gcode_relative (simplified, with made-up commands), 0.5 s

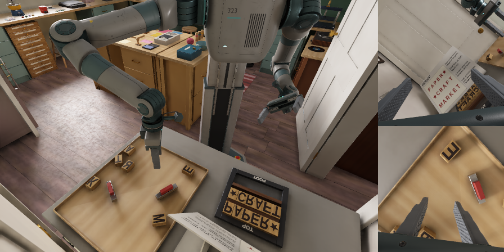R 479 -332 930, 1 0 -100, 100 4 1, 56. L 360 128 1059, 83 -54 15, -32 -67 -67, 128. Base. Camera 968 -223 1530, -75 1 -66, 0 100 2

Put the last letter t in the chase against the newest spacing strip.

T1 G91 G1 X-34.7 Y-126.2 Z-24.2 A0.2 B0.1 C9.6 S55.9
T2 G91 G1 X0.0 Y-0.4 Z0.0
